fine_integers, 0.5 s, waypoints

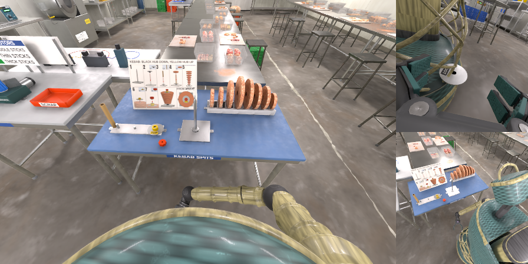R 267 174 317, -89 32 -34, 34 94 0, 112. Base. Head 6 47. Camera 129 8 1315, 68 7 -73, 11 -99 0
26674,17399,31657,-3338,-18916,-2290,11161,0,0,0,1083,8167

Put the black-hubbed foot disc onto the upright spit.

23922,20217,28644,2168,-18735,1579,11200,-5,0,-4,1091,8167
